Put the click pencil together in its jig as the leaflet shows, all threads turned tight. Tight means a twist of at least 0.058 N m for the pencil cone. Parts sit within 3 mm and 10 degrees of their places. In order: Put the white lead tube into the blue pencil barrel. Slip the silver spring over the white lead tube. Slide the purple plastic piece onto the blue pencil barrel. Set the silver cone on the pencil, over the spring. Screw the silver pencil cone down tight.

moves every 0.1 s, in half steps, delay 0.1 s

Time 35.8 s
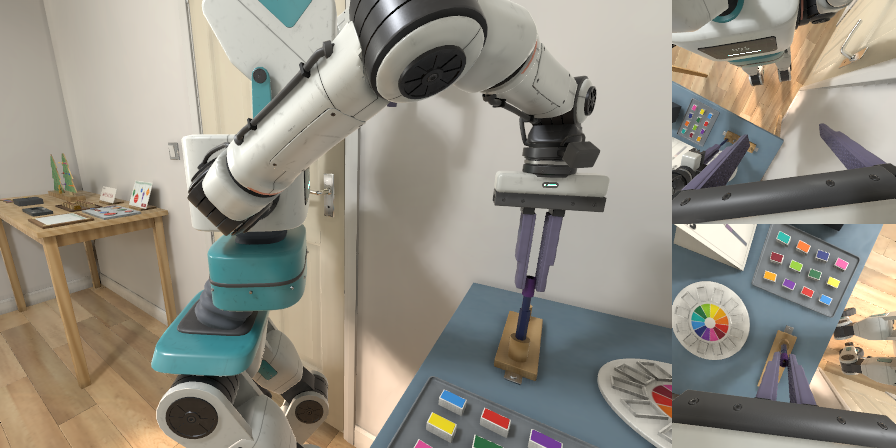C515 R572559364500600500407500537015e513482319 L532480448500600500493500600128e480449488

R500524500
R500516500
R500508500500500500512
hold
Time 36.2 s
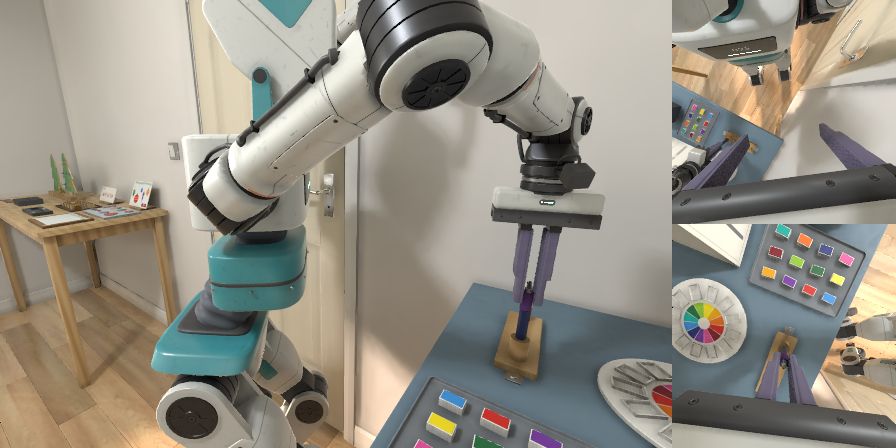C515 R572564364500600500407500537015e514484318 L532480448500600500493500600128e480449488

R500502500
hold
hold
hold
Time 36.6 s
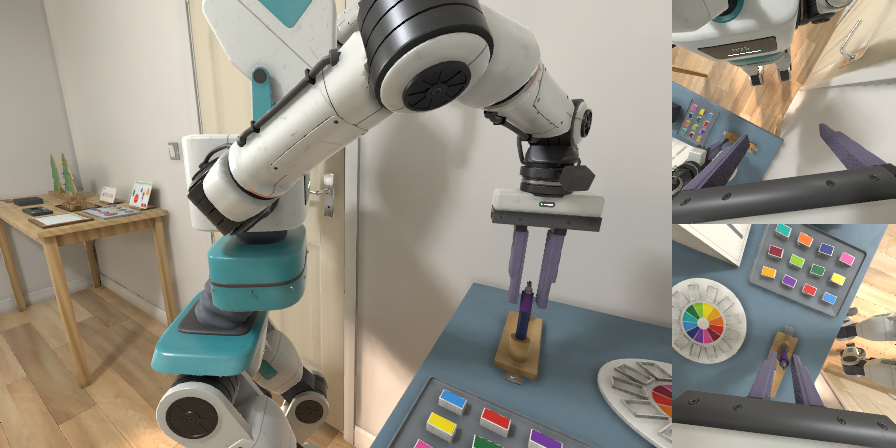C515 R572565364500600500407500537027e514484318 L532480448500600500493500600128e480449488

R500482500
R502462502
R506444508
R512444518
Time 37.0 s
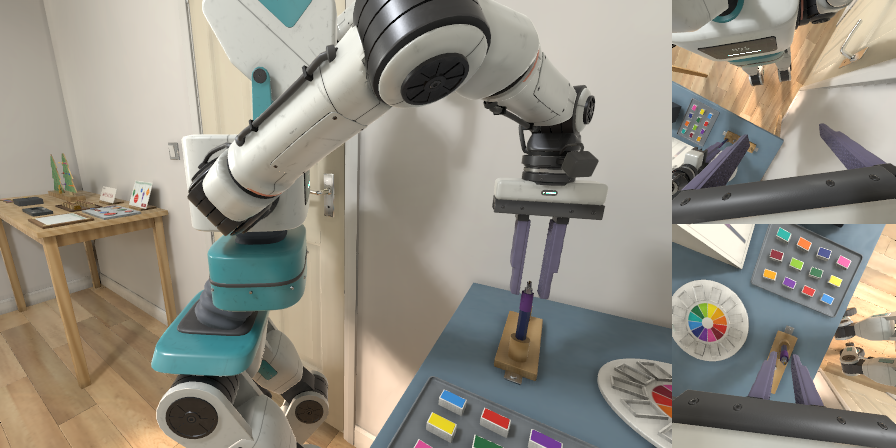C515 R573559364500600500407500537027e513483319 L532480448500600500493500600128e480449488

R521482530
R525526537
R517558524
R508568510
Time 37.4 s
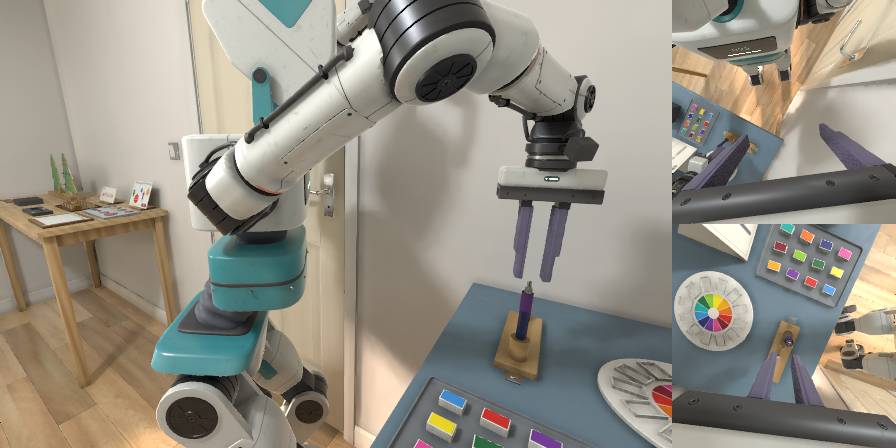C515 R577558371500600500407500537027e517482325 L532480448500600500493500600128e480449488

R502562502
R500550500
R500536500
R500524500
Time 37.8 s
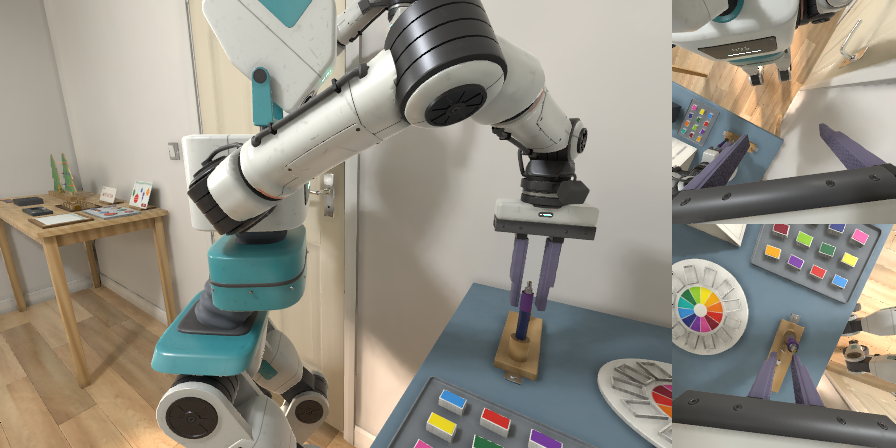C515 R577571371500600500407500537027e520487325 L532480448500600500493500600128e480449488

R500516498
R500510498
R500504500
hold
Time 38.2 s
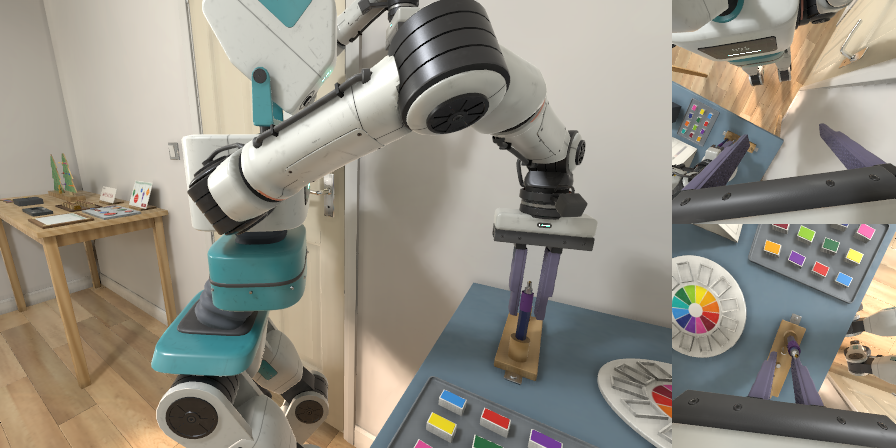C515 R577574371500600500407500537027e521488325 L532480448500600500493500600128e480449488

hold
R500520500e502502502
R500542500e508510504
R500550500
R500548500
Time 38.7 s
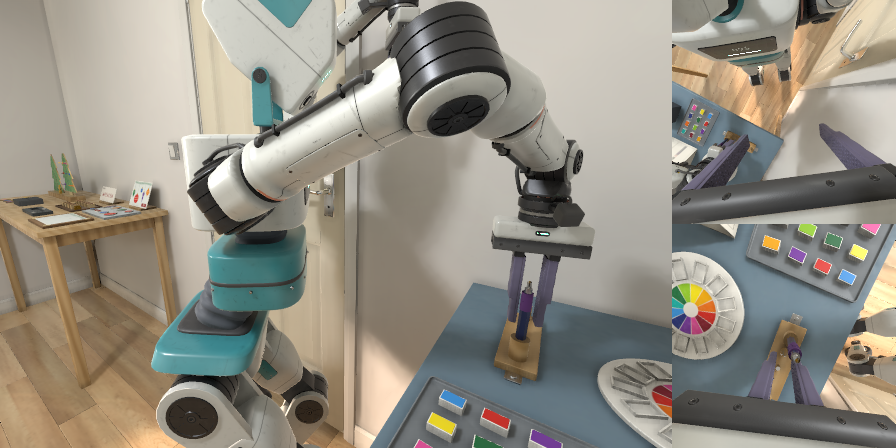C515 R577579371500600500407500537027e522490325 L532480448500600500493500600128e480449488

R500538502
R498526502
R498516500
R500510498
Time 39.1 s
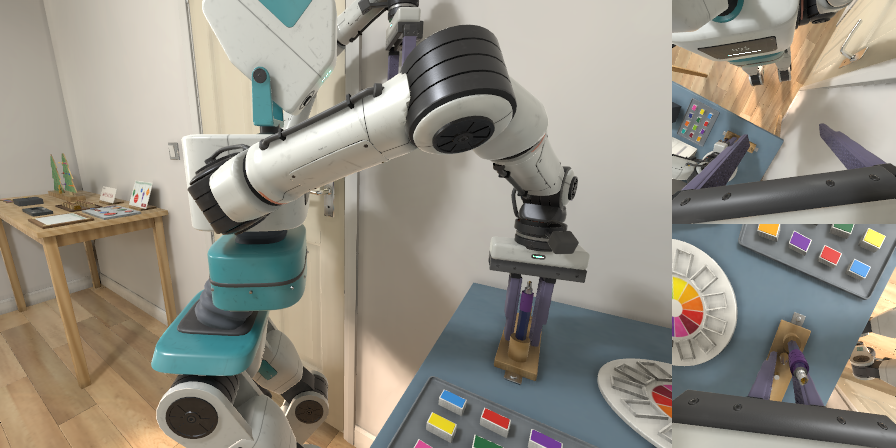C515 R577587372500600500407500537027e524493326 L532480448500600500493500600128e480449488

hold
hold
R500500500500500500473
hold
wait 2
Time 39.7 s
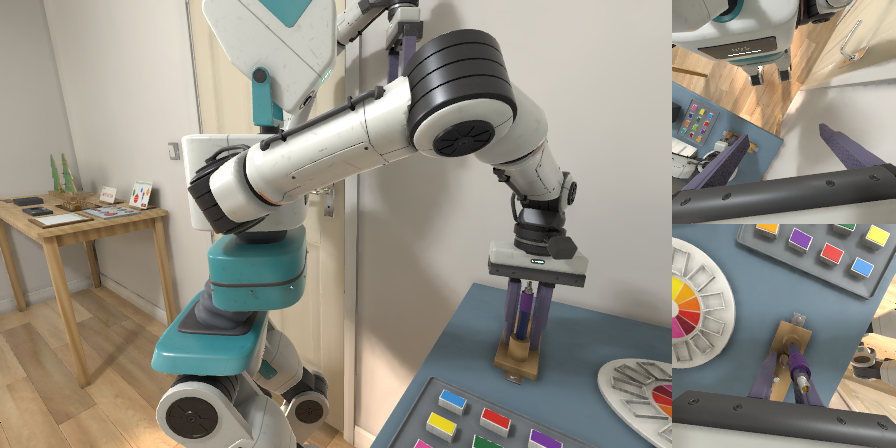C515 R577588371500600500407500537027e524494326 L532480448500600500493500600128e480449488

hold
hold
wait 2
R500484500
R500466500
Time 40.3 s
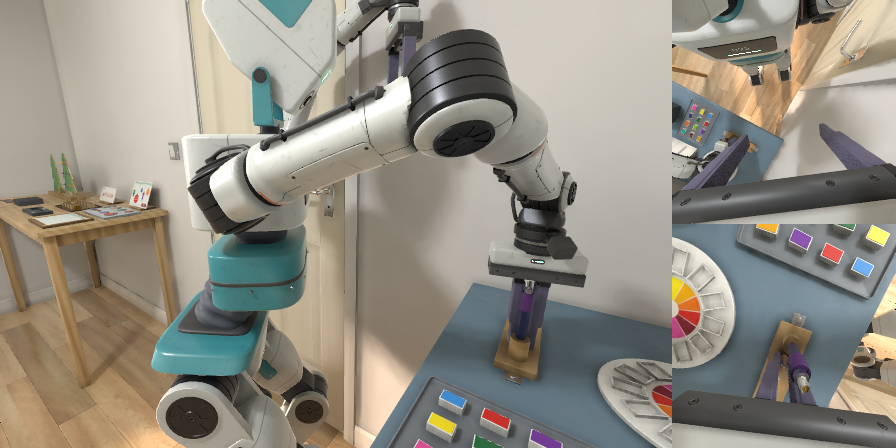C515 R577588371500600500407500537015e524494326 L532480448500600500493500600128e480449488

R500448500
R500436500
R500430502
R500426500
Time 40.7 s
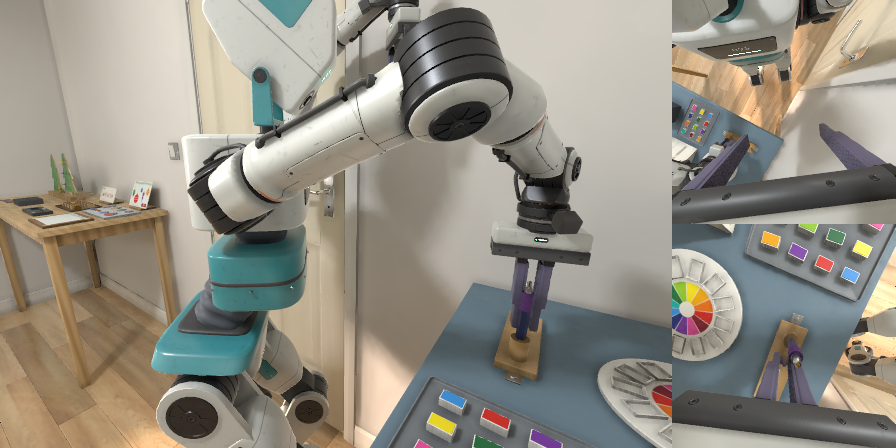C515 R577578371500600500407500537015e522489325 L532480448500600500493500600128e480449488

R500422498
R498422496
R494428494
R490434488
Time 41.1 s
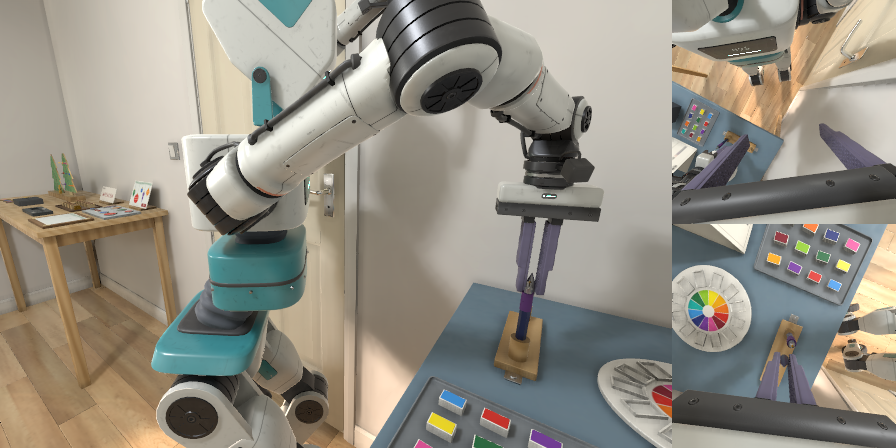C515 R577561371500600500407500537015e518484325 L532480448500600500493500600128e480449488

R486450482
R485466476e478484486
R486482478
R486492482
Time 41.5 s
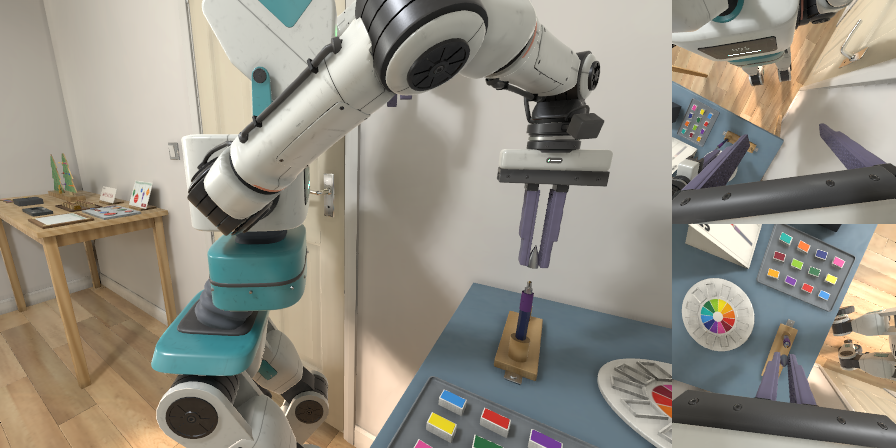C515 R574549367500600500407500537015e514479323 L532480448500600500493500600128e480449488

R490500488
R496500494
hold
R500500498
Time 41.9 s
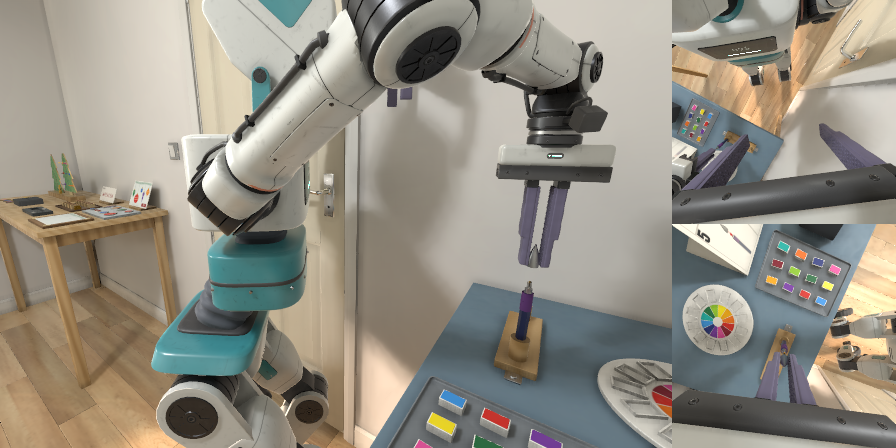C515 R572548364500600500407500537015e512479320 L532480448500600500493500600128e480449488

hold
R500502500
R500504502
R500522500
